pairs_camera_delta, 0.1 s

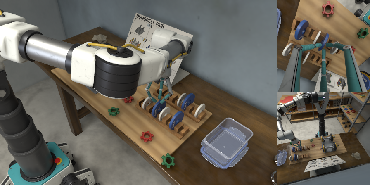R 90 31 989, 0 75 66, -71 -47 53, 17, tips 0 -16 200, 13 7 200, -13 7 200. Base. Camera 797, 0 -75 -66

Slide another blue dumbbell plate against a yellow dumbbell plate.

position x=+1 y=+13 z=+12 grip=-10 thumb thumb_x=+0 thumb_y=+5 thumb_z=+0 index index_x=-5 index_y=-3 index_z=+0 middle middle_x=+5 middle_y=-3 middle_z=+0 | base forward=+0 left=+0 turn_left=+0.0
